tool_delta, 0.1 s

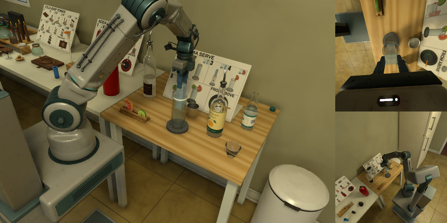R 87 531 979, 0 100 -1, 55 1 83, 33. Base. Camera 774, 3 57 82, 100 -4 0

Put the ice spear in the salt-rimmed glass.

R501500535500500500487 B500500500
